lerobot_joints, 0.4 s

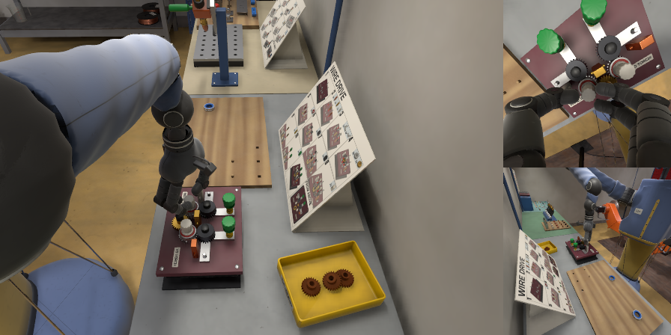R joints 121 40 -121 128 -68 12 -44, 600 -190 104, 0 0 -100, -79 -62 0, 23, tips 0 -24 159, 15 22 160, -15 22 160. Torso joints 608. Base. Camera 590 -725 730, 21 67 -71, 96 -29 1
{"j1.pos": 120.7, "j2.pos": 39.6, "j3.pos": -121.1, "j4.pos": 128.3, "j5.pos": -67.7, "j6.pos": 11.8, "j7.pos": -43.5, "grip.pos": 15, "thumb_x.pos": 0.0, "thumb_y.pos": -23.8, "thumb_z.pos": 158.8, "index_x.pos": 15.2, "index_y.pos": 21.9, "index_z.pos": 159.9, "middle_x.pos": -15.2, "middle_y.pos": 22.4, "middle_z.pos": 160.4, "t1.pos": 607.7, "forward.pos": 0.0, "left.pos": 0.0, "turn_left.pos": 0.0}

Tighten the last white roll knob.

{"j1.pos": 121.7, "j2.pos": 39.2, "j3.pos": -122.6, "j4.pos": 128.4, "j5.pos": -66.4, "j6.pos": 12.0, "j7.pos": -86.7, "grip.pos": 16, "thumb_x.pos": 0.0, "thumb_y.pos": -23.5, "thumb_z.pos": 158.8, "index_x.pos": 15.2, "index_y.pos": 21.2, "index_z.pos": 159.8, "middle_x.pos": -15.2, "middle_y.pos": 22.5, "middle_z.pos": 160.3, "t1.pos": 607.9, "forward.pos": 0.0, "left.pos": 0.0, "turn_left.pos": 0.0}
